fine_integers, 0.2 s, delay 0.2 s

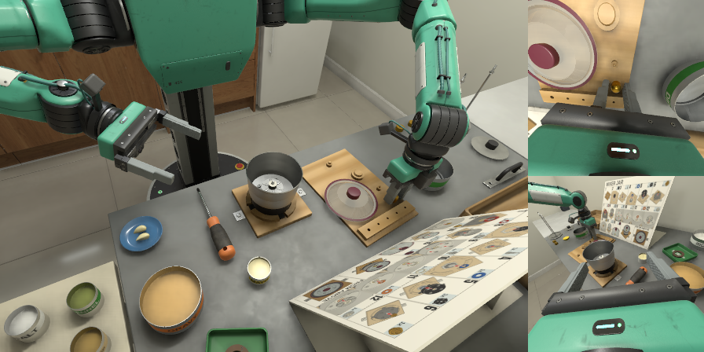R 507 -167 183, 63 73 -26, 76 -65 0, 110. L 677 274 23, 0 -1 -100, 0 100 -1, 27. Base. Camera 906 -230 550, -58 35 -74, 46 89 6
50736,-16721,18286,-19619,-8985,-15036,11000,67728,27386,2290,-24,31412,-109,2689,0,0,0

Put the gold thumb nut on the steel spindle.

50726,-16714,18290,-19615,-8980,-15036,11000,67705,27339,2304,-162,31419,-104,0,0,2,0
